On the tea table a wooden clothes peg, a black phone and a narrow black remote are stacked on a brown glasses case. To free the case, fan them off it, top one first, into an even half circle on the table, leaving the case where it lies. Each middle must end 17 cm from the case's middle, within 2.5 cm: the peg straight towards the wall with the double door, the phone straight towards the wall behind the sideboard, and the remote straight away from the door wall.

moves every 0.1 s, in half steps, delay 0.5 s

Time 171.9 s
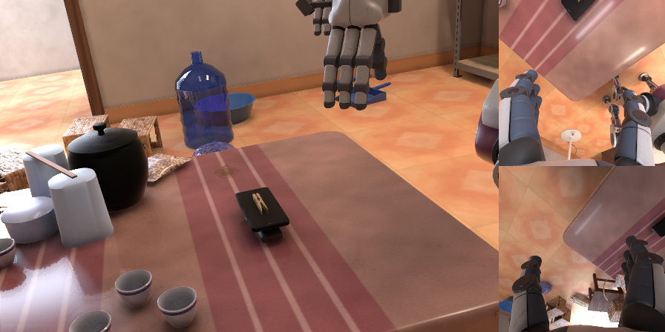C523 R544538541500600500448500415126t500425645i523574647m500574647r477574647e593431581 L535544431500600500552500585126t500576645i523426647m500426647r477426647e532434492

hold
Li500498499r500498499
Li500490495r500490495
Li500486493r500486493
Li500480489r500480489
Li500484491r500484491
Li500487491r500487491
Li500491492r500491492
L500500500
Lt500499500m500501500
L489512506500506500500t500491500m500509500
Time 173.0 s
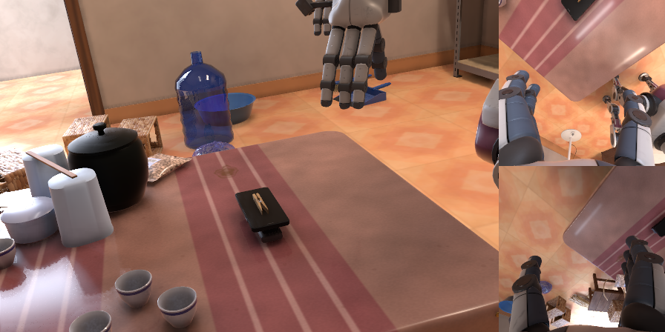C523 R544538541500600500448500415126t500425645i523574647m500574647r477574647e593431581 L535544431500600500552500585126t500576645i523413640m500426647r477413640e532434492

L471530516500516500500t500488500m500512500
L452546526500526500500t500489500i500499500m500511500r500499500
L438558535500534500500t500491499m500511499
L431566541500536500500t500492500m500511500
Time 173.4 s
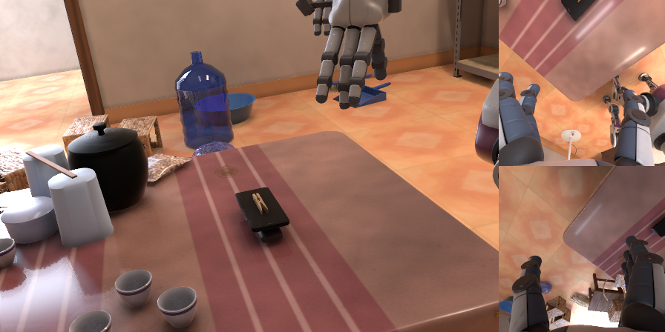C523 R544538541500600500448500415126t500425645i523574647m500574647r477574647e593431581 L535544431500600500552500585126t500576645i523401632m500426647r477401632e532434492

L431568541500538502500t500493500m500511500
L431570541500538502500t500494500m500512500
L428570539500536502500t500493500m500512497
L428570539500536502500t500493500m500512493
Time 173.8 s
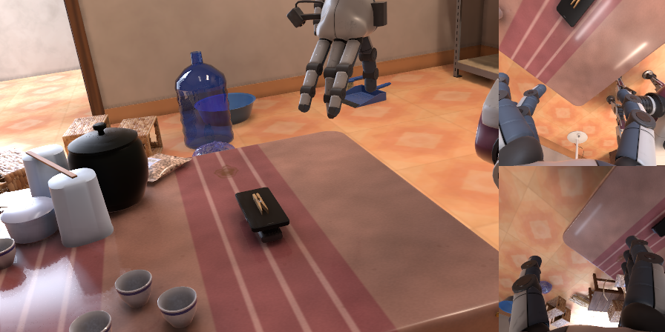C523 R544538541500600500448500415126t500425645i523574647m500574647r477574647e593431581 L529550434500600500561500579111t500565645i523397629m500437647r477397629e531439494

L429572541500536502500t500492500m500513487
L430570539500534502500t500491499m500512486
L434568536500530502500t500491496m500510490
L445558530500524502500t500491493m500510495
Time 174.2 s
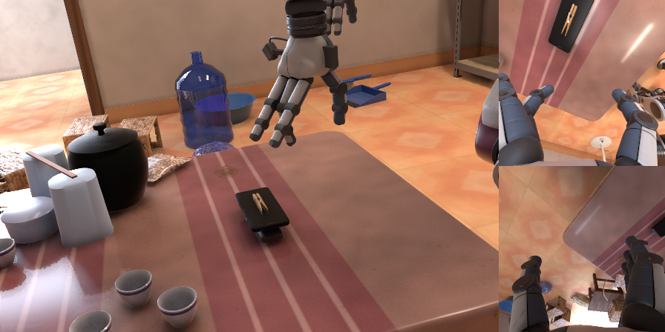C523 R544538541500600500448500415126t500425645i523574647m500574647r477574647e593430581 L516563442500600500578500562093t500558645i523397629m500448647r477397629e529450498

L462542522500516502500t500491490m500509499
L476524513500510502500t500489487m500505500
L489512504t500488489m500505500
L494504501t500490493
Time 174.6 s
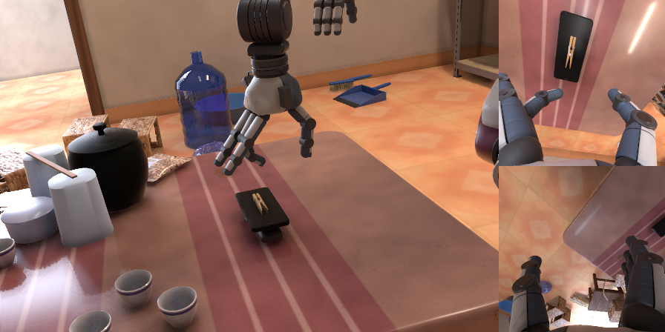C523 R544538541500600500448500415126t500425645i523574647m500574647r477574647e593430581 L500580451500600500593500537066t500550645i523397629m500467635r477397629e527465499

L498502500t500493497
Lt500494499
L500500500500502500500t500493500
Lt500495500i500501501m500502499r500501501
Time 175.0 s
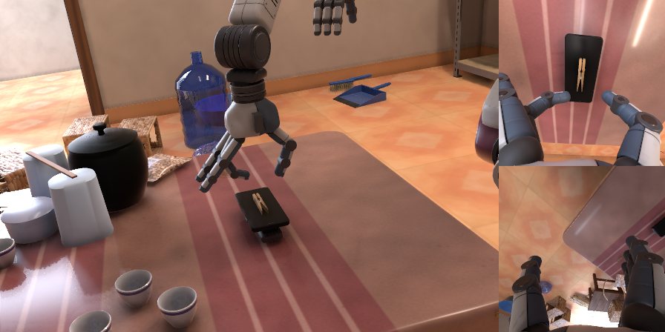C523 R544538541500600500448500415126t500425645i523574647m500574647r477574647e593430581 L491589456500600500597500524043t500538636i523397629m500477631r477397629e527474499

L500500500500500500500t500493499i500503502m500507497r500503502
L500506500t500500499i500501500m500502500r500501500
L498530502t500497499i500501501m500506498r500501501
L495552505500502500500t500500501i500498498m500496502r500498498
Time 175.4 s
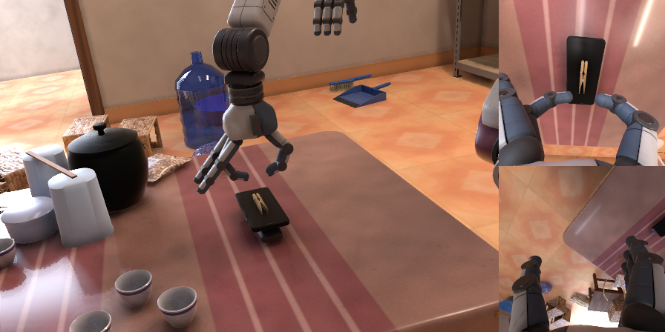C523 R544538541500600500448500415126t500425645i523574647m500574647r477574647e593431581 L490590457500600500597500524031t500528628i523397629m500479630r477397629e527475499

L497558505t500500501i500498499r500498499
L496550503
L498538502i500497497r500497497
L500528500i500498498r500498498
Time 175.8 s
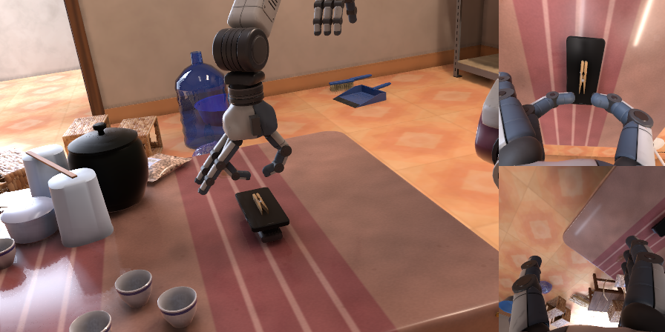C523 R544538541500600500448500415126t500425645i523574647m500574647r477574647e593431581 L490590457500600500597500523021t500522628i523400631m500484629r477400631e527475498

L500520500i500498498r500498498
L500512500
L502508500
hold
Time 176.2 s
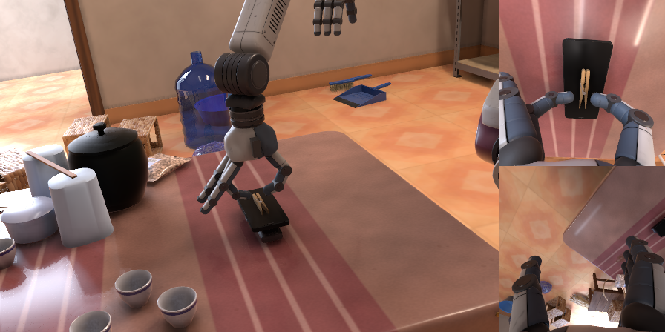C523 R544538541500600500448500415126t500425645i523574647m500574647r477574647e593431581 L489601457500600500597500522024t500522629i523399631m500481630r477399631e527485496

hold
hold
L500502500t500496501i500498498m500504501r500498498
L500498500
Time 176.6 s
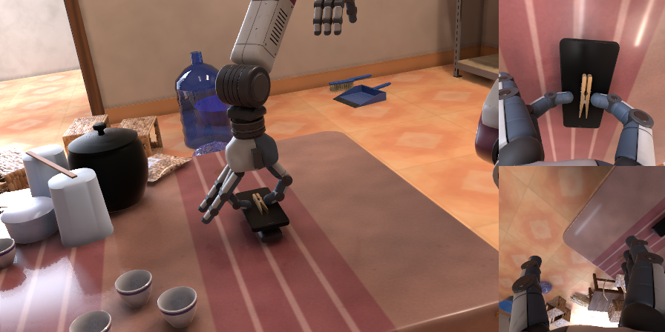C523 R545538541500600500448500415126t500425645i523574647m500574647r477574647e593430581 L489605458500600500597500522024t500522628i523399631m500480630r477399631e528488495

Lt500496501m500504501
Lt500496500m500505500
L500502500m500505500
Lt500497500m500505500
Lt500497500m500505500
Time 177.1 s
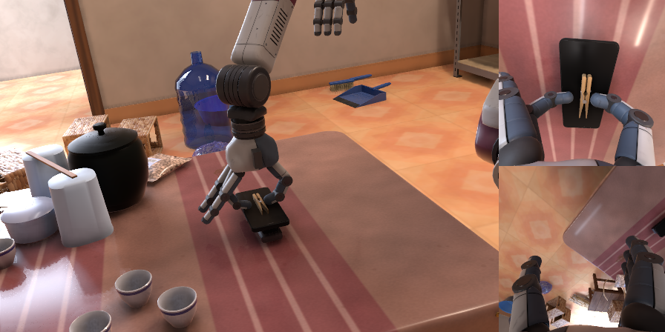C523 R544538541500600500448500415126t500425645i523574647m500574647r477574647e593431581 L489605458500600500597500522022t500521628i523399631m500481630r477399631e528488495

Lt500497500m500505500
Lt500501499m500501499
Lt500499498i500499499m500504497r500499499
L500498500t500497498i500503502m500506496r500503502
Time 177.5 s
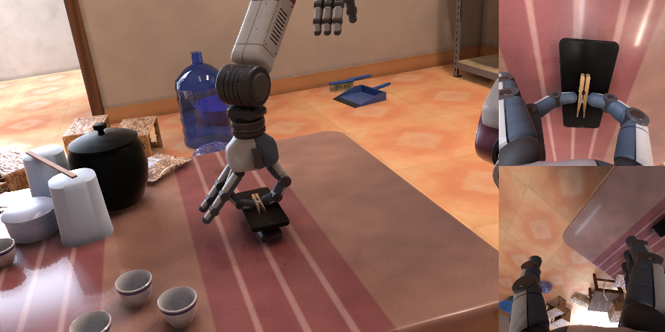C523 R544538541500600500448500415126t500425645i523574647m500574647r477574647e593431581 L489605458500600500597500522012t500517629i523400631m500487630r477400631e528488495

L500492500t500496498i500506505r500506505
L500484500t500495498i500507505m500507497r500507505
L500478502i500505504r500505504
L497470507i500504503r500504503
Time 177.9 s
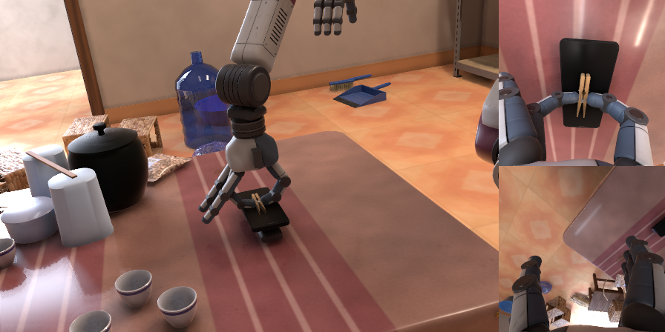C523 R544538541500600500448500415126t500425645i523574647m500574647r477574647e593431581 L489605458500600500597500522010t500516629i523400631m500489630r477400631e528488495

L498468511i500505503m500507497r500505503
L498478509i500503502r500503502
hold
Li500502501r500502501
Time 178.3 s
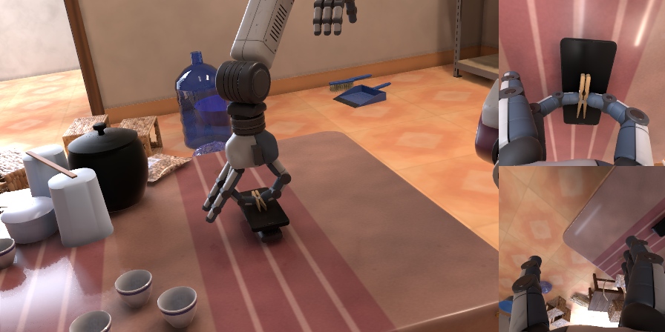C523 R544538541500600500448500415126t500425645i523574647m500574647r477574647e593430581 L489604457500600500597500522008t500515628i523406637m500490629r477406637e527487496

hold
hold
L495500524498510502500i500503501r500503501
L490500549499518506500
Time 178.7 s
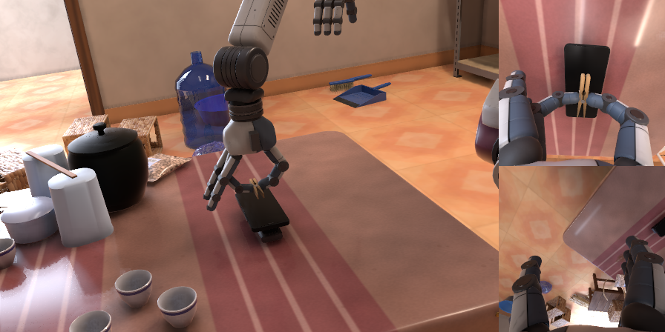C523 R544538541500600500448500415126t500425645i523574647m500574647r477574647e593430581 L489598459500600500597500522008t500515628i523412640m500490630r477412640e528482498

L484500573498526511500i500503502r500503502
R500500500 L482500583498532513500i500505502r500505502
L482500590500534512500e522488538
L482502590500534512500i500502501r500502501e519492535
L480506590500534512500i500502501r500502501
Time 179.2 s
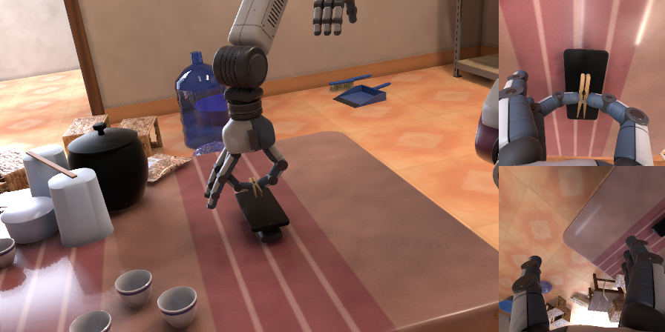C523 R544538541500600500448500415126t500425645i523574647m500574647r477574647e593431581 L488598463499600500598501518008t500515628i523415642m500490630r477415642e528482499

L481516586502532512500
L484538571504526509500
L490560553502520508500
L494564530501512506500
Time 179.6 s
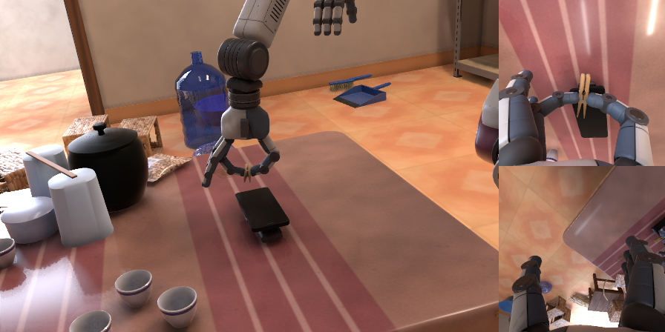C523 R544538541500600500448500415126t500425645i523574647m500574647r477574647e593430581 L484598480490600501599510495008t500515628i523421644m500490630r477421644e533480508

L496552511t500497499m500506497
L498534500t500499500m500502499
L500522500t500501500m500499500
L500512500t500502500m500498500
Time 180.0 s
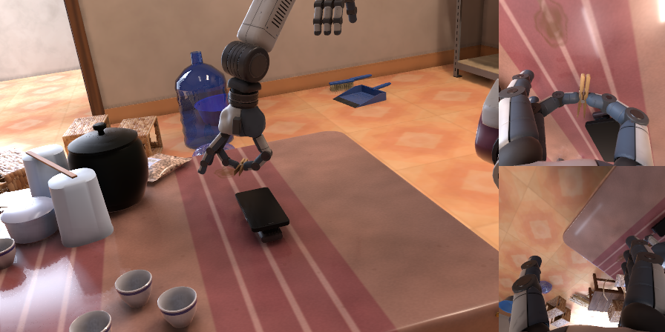C523 R544538541500600500448500415126t500425645i523574647m500574647r477574647e593430581 L480603496483598505595517474008t500515628i523422645m500490630r477422645e537483513

Lt500504500m500497500
Lt500505501m500496500
Lt500509501i500488494m500491500r500488494
Lt500510502i500486492m500493500r500486492
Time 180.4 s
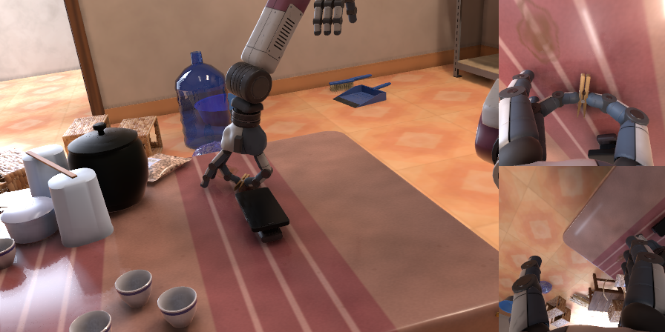C523 R544538541500600500448500415126t500425645i523574647m500574647r477574647e593430581 L480613499482598506594519471008t500515628i523422645m500489630r477422645e538493511

Lt500510502i500486492r500486492
Lt500509503i500489492r500489492
L502496498t500508503i500489492r500489492
L502484498i500491493r500491493
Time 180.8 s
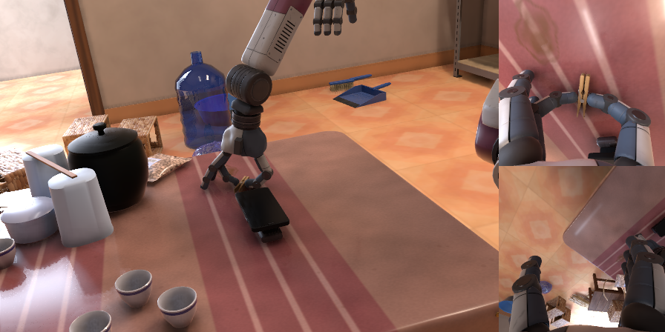C523 R544538541500600500448500415126t500425645i523574647m500574647r477574647e593431581 L480614499481598506594519471013t500517627i523422645m500486630r477422645e538494510

L500462500t500505503
L498432502t500498501i500497497r500497497
L502414491500496498500t500504500m500491500
L507410472499490496500t500508503m500483508
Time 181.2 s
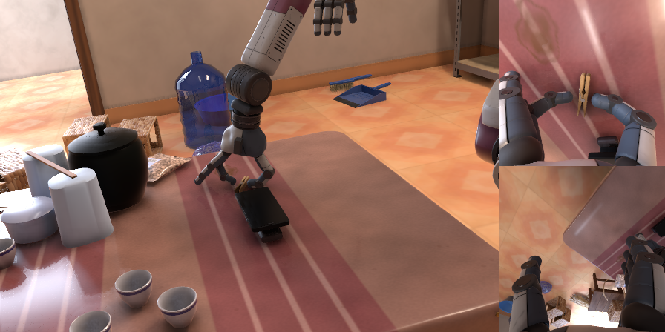C523 R544538541500600500448500415126t500425645i523574647m500574647r477574647e593431581 L480613499482598506594519471026t500524627i523406636m500480631r477406636e538494510

L512426447498482492500t500514511m500475516
L517456423498472490500t500523515i500497498m500479514r500497498
L522480406498466488500m500483509
L520490400497466486500t500513506i500496496m500492502r500496496
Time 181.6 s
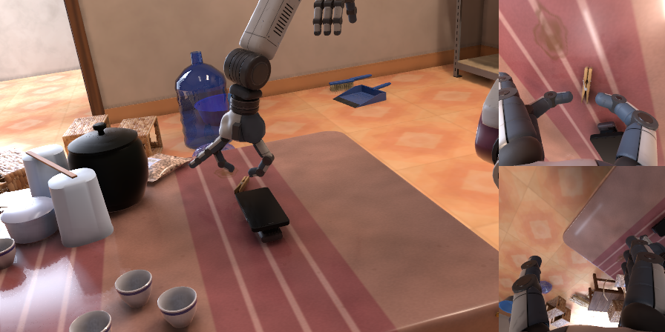C523 R544538541500600500448500415126t500425645i523574647m500574647r477574647e593431581 L480603499481598506594520471031t500528630i523399631m500479631r477399631e537487513

L520492400499466486500i500498498r500498498
L521494402500464488500
L519496412500468490500m500499500
L516496429500474492500
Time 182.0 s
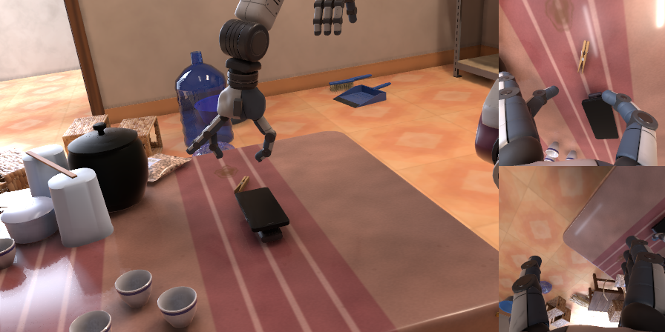C523 R544538541500600500448500415126t500425645i523574647m500574647r477574647e593431581 L483590486486599502598515486073t500544642i523400632m500454645r477400632e536473514

L511496453501484494500
L504498479
L501500496500498500500
hold
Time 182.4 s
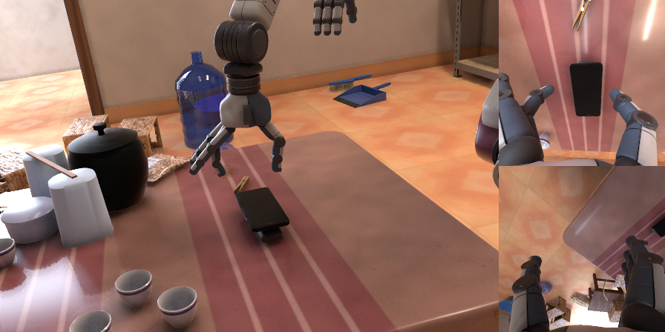C523 R544538541500600500448500415126t500425645i523574647m500574647r477574647e593431581 L487589466494600499599506512088t500554645i523397629m500448646r477397629e530473506

hold
Lt500501500
Lt500504501i500504504m500497501r500504504
Lt500511502i500513510m500490502r500513510
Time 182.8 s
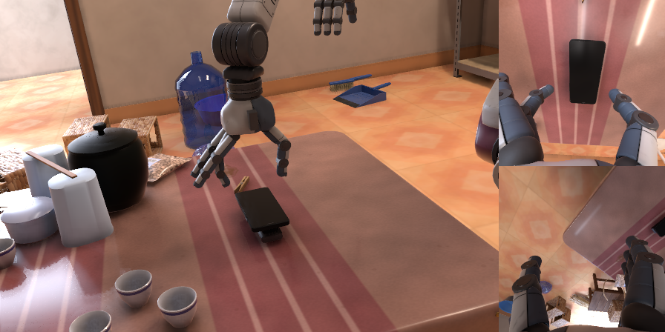C523 R544538541500600500448500415126t500425645i523574647m500574647r477574647e593431581 L489588457498600500598502522087t500553645i523397629m500448646r477397629e527473500

Lt500517501i500522515m500484501r500522515
Lt500516500i500521513m500486500r500521513
Lt500514498i500518509m500488498r500518509
Lm500493499
Lt500505499
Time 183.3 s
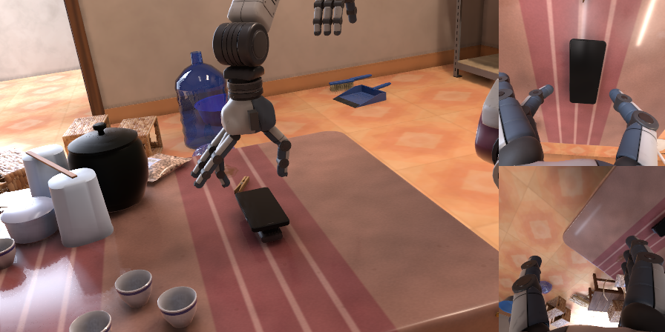C523 R544538541500600500448500415126t500425645i523574647m500574647r477574647e593431581 L489588457498600500598502522091t500555645i523399630m500446647r477399630e527473500

hold
L500504500t500496500i500505501m500505500r500505501
L498528500t500488500i500513500m500512500r500513500
L498552500t500488500
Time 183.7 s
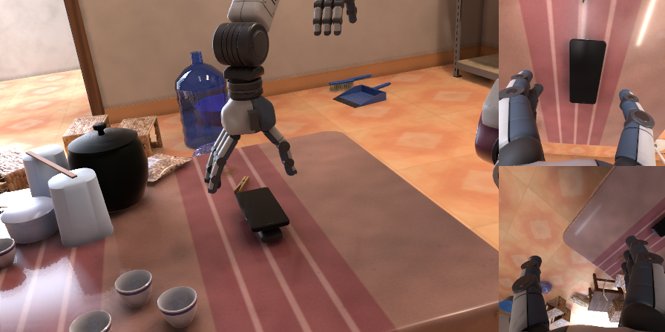C523 R544538541500600500448500415126t500425645i523574647m500574647r477574647e593431581 L489588457498600500598502522125t500572646i523422645m500429647r477422645e527473500

L500558500500498500500t500490500i500511500m500511500r500511500
L500550500t500493500i500511500m500511500r500511500
L500536500t500494500i500505500m500509500r500505500
L500528500t500494500i500504500m500504500r500504500
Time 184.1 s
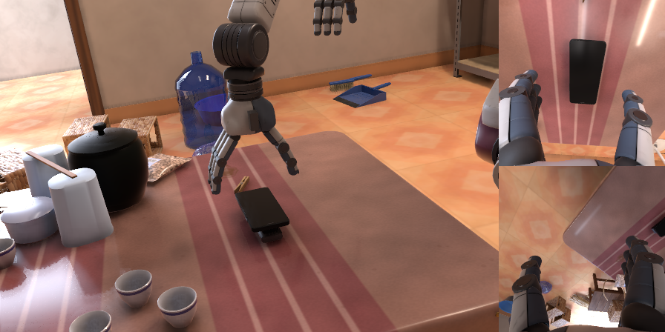C523 R544538541500600500448500415126t500425645i523574647m500574647r477574647e593431581 L489589457497600500598503522126t500573645i523428647m500429647r477428647e527474500

L500520500t500494500i500504500m500503500r500504500
L500514500t500503500i500502500m500501500r500502500
L500508500t500497501i500505500m500505500r500505500
Lt500496499i500506500m500506500r500506500
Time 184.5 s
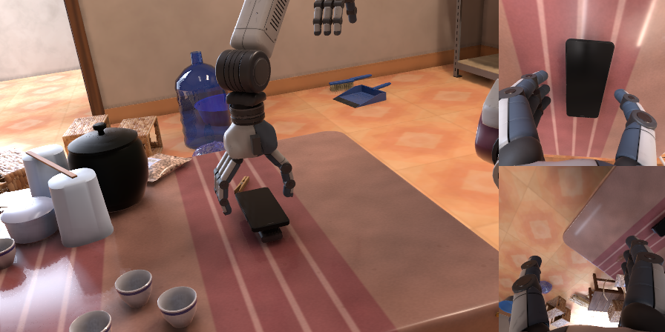C523 R544538541500600500448500415126t500425645i523574647m500574647r477574647e593431581 L489599457498600500597502523103t500562646i523441647m500442647r477441647e527483497

Lt500488499i500512500m500511500r500512500
L500500500t500489499i500512500m500511500r500512500
Lt500490500i500512500m500511500r500512500
Lt500496500i500512500m500512500r500512500
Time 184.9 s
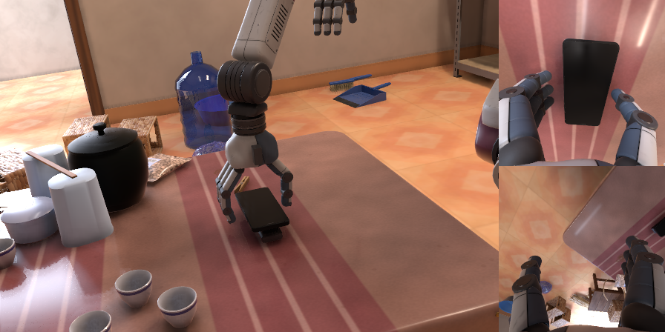C523 R544538541500600500448500415126t500425645i523574647m500574647r477574647e593431581 L489604457498600500597502523093t500558646i523446647m500447647r477446647e527487496

Lt500506500i500512500m500512500r500512500
Lt500504500i500501500m500500499r500503500
Lt500493499i500500499m500500499
Lt500483499i500501499m500501499r500500499
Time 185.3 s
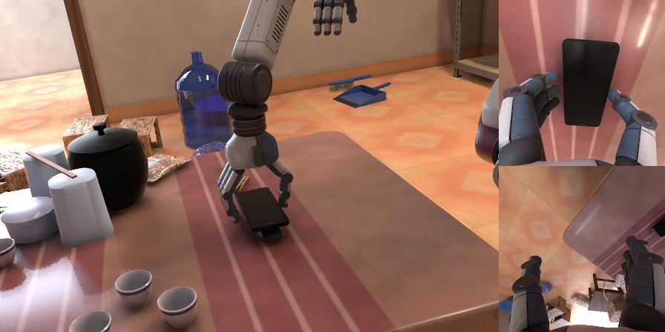C523 R544538541500600500448500415126t500425645i523574647m500574647r477574647e593431581 L489604458498600500597502523074t500549645i523458647m500458647r477458647e527487496

L500496500t500480499i500506499m500507499r500506499
L500492500t500484499i500509499r500509498
L500486500t500484499i500513499m500512499r500513498
L502480500i500513498
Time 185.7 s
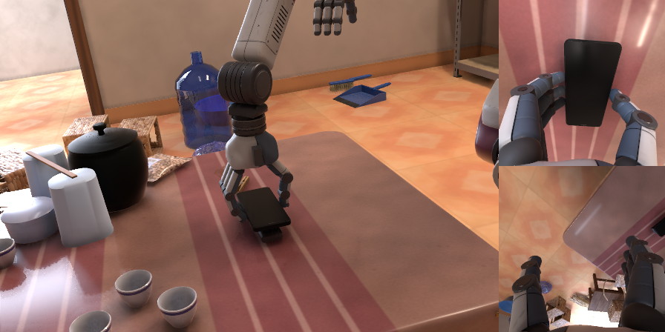C523 R544538541500600500448500415126t500425645i523574647m500574647r477574647e593431581 L489604458498600500597502523069t500552645i523466647m500466647r477466647e527487496

L506472501i500512498
L511466502t500483498r500511498e498464509
L509476502e499474504
Le500490502
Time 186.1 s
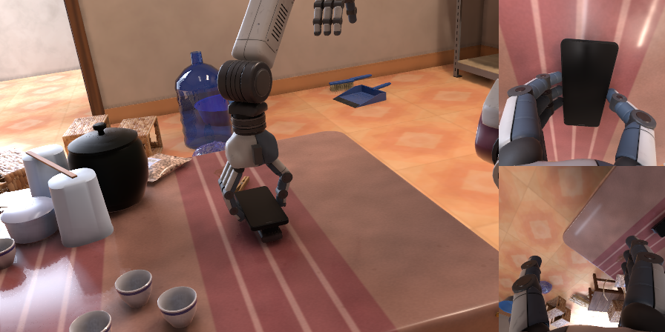C523 R544538541500600500448500415126t500425645i523574647m500574647r477574647e593431581 L489603458498600500597502523065t500547645i523464647m500464646r477464647e527486496

L502500500500500498500
hold
hold
L528498507
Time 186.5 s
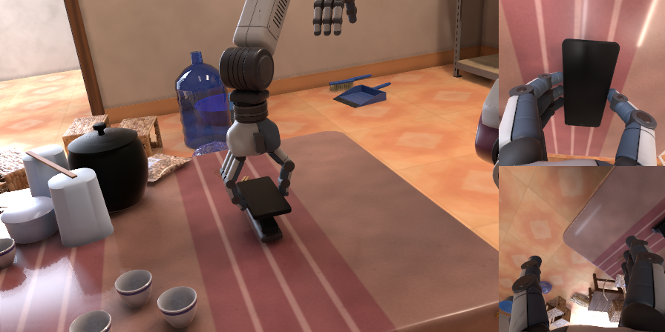C523 R544538541500600500448500415126t500425645i523574647m500574647r477574647e593431581 L490597458497600500597503523065t500548645i523465647m500466647r477466647e527481498

L560500514
L586498521
L599498523
L607500523
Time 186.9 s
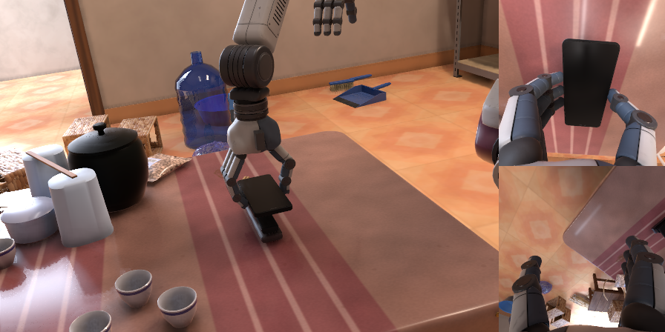C523 R544538541500600500448500415126t500425645i523574647m500574647r477574647e593431581 L490597458498600500597502523065t500548645i523466647m500466647r477466647e527480498

L607504523
L596522521
L581542518e530550539
L553552512
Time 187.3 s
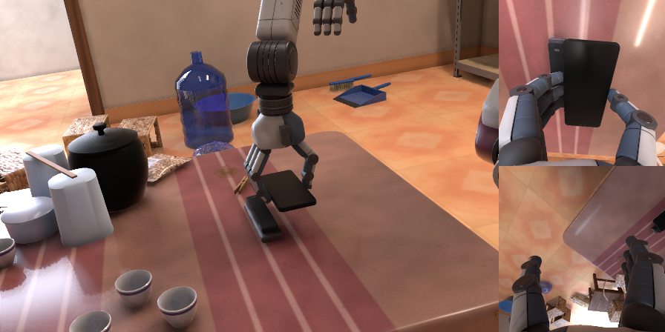C523 R544538541500600500448500415126t500425645i523574647m500574647r477574647e593431581 L504597461498600500597502523065t500548645i523466647m500466647r477466647e529476502

L526548505t500486500i500507499m500507499r500507499
L508536500t500495500i500502500m500502500r500502500
L502524500t500501500i500499500m500499500r500499500
L500512502t500502500i500498500m500498500r500498500
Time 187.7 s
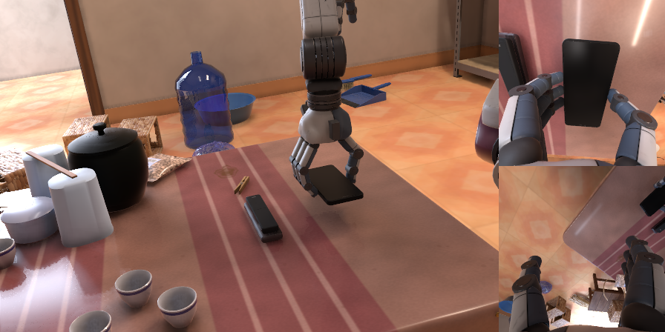C523 R544538541500600500448500415126t500425645i523574647m500574647r477574647e593431581 L525600466498600499597502523065t500548645i523466647m500466647r477466647e534476510

Lt500503500i500497500m500497500r500497500
L500504500t500504500i500495500m500495500r500495500
Lt500509500i500484500m500483500r500484500
Lt500510500i500482499m500481499r500482499
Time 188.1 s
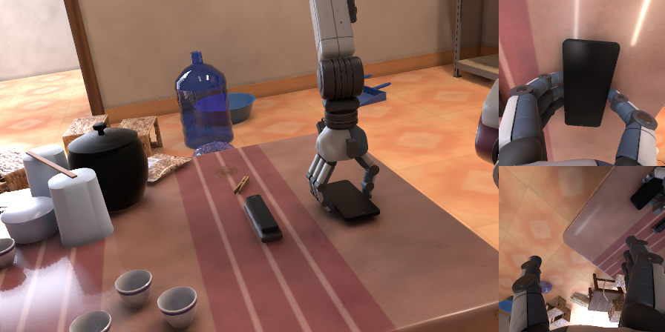C523 R544538541500600500448500415126t500425645i523574647m500574647r477574647e593430581 L530610467498600500597502523066t500549645i523465647m500465647r477465647e537486513

Lt500509500i500482499m500482499r500482499
Lt500507500i500490499m500489499
L500496502i500501500m500501500r500499500
L500484502t500504499i500505500m500505500r500505500
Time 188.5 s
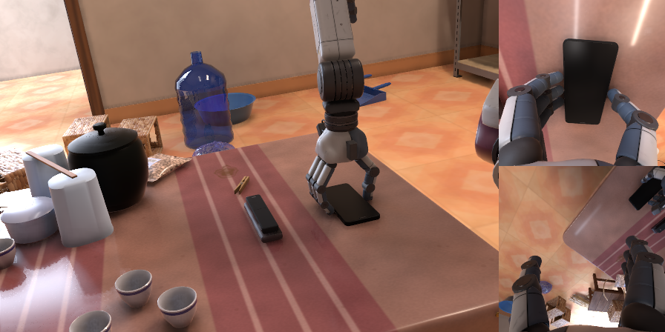C523 R544538541500600500448500415126t500425645i523574647m500574647r477574647e593431581 L530610467498600499597502523071t500551645i523462647m500463647r477463647e537487512

L494462499t500485501i500510501m500510501r500510501
L483438495t500483500i500513500m500513500r500513500e495446507
L461436490t500486500i500513500m500513500r500513500
L432452485i500512500m500512500r500512500
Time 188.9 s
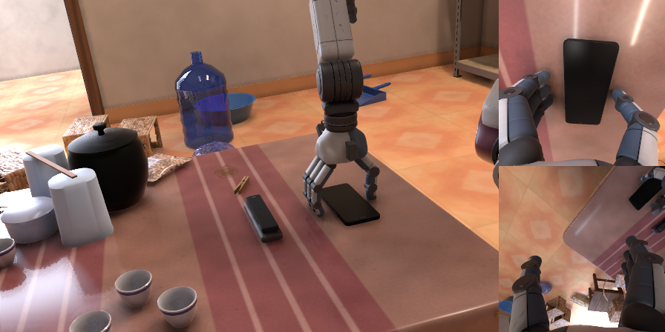C523 R544538541500600500448500415126t500425645i523574647m500574647r477574647e593431581 L530610467499600500597501523098t500559645i523444646m500444646r477444646e536487512

L408472478t500496499i500512500m500512500r500512500
L397484476500502500500t500495500i500505500m500505500r500505500e472482453
L397490476t500492500i500505500m500505500r500505500
L400492478t500489500i500503500m500503500r500503500
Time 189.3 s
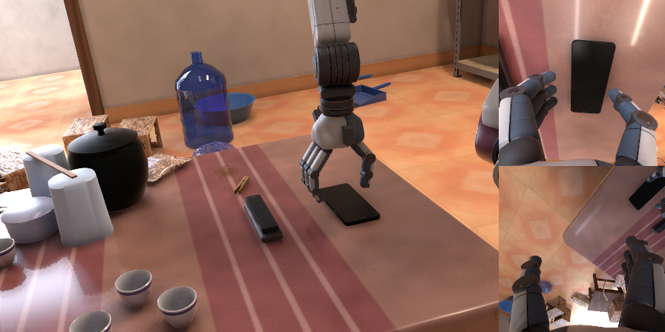C523 R544538541500600500448500415126t500425645i523574647m500574647r477574647e593431581 L528601466498600500597502523077t500550645i523455646m500455646r477455646e536480513

L412494479t500499500i500501500m500501500r500501500
L432496485t500494500i500505500m500505500r500505500
L455496491t500495500i500501500m500501500r500502500
L476498495t500495500m500501500r500501500
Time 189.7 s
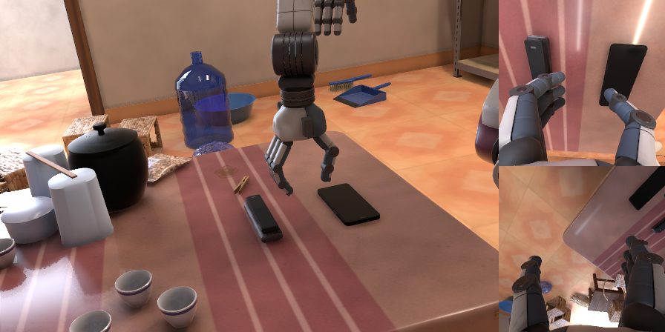C523 R544538541500600500448500415126t500425645i523574647m500574647r477574647e593430581 L508595462498600500598502522061t500544645i523466646m500466646r477466646e530472505

L489500498t500499500m500501500r500501500
L496500499t500494499i500503500m500503500r500503500
Lt500498500i500499500m500499500r500499500
Lt500495500i500502500m500501500r500501500
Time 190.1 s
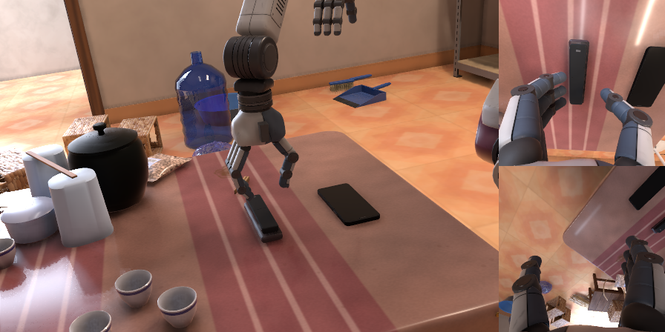C523 R544538541500600500448500415126t500425645i523574647m500574647r477574647e593430581 L492594458498600500598502522052t500538645i523469646m500469646r477469646e527475498

Lt500500501i500499500m500498500r500498500
L500504500i500499500m500499500
L500522502t500501500
L498540502500498502500
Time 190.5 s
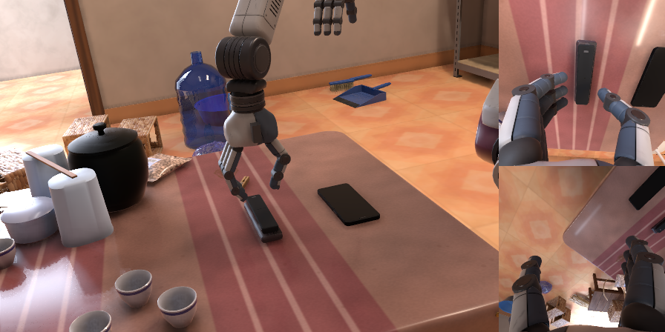C523 R544538541500600500448500415126t500425645i523574647m500574647r477574647e593430581 L490594457498600500598502522047t500535645i523469646m500470646r477470646e526476497

L498546502
L498538500
L500530500
L502522500
L500516500
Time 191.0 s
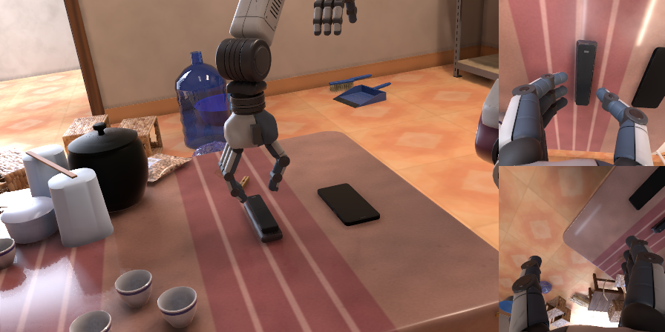C523 R544538541500600500448500415126t500425645i523574647m500574647r477574647e593430581 L489595458498600500598502522045t500532645i523470646m500469646r477469646e526478497

L500512500t500496500i500504500m500504500r500504500
L500508500t500495500i500505500m500505500r500505500
Lt500495500
Lt500495500i500505500m500505500r500505500
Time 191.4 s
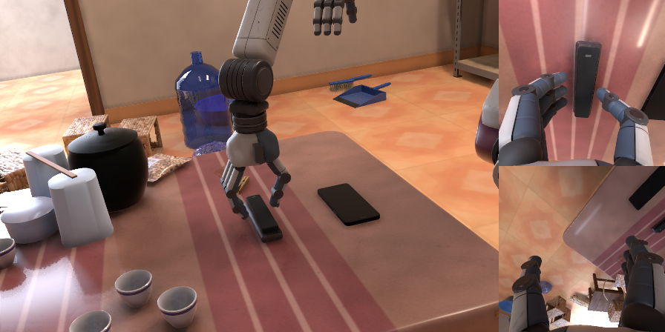C523 R544538541500600500448500415126t500425645i523574647m500574647r477574647e593430581 L489603458497600500597503523046t500532645i523469646m500469646r477469646e527485495

L500500500t500495500i500505500m500505500r500505500
Lt500495500m500505500
Lt500495500i500505500m500505500r500505500
Lt500495500i500505500m500505500r500504500
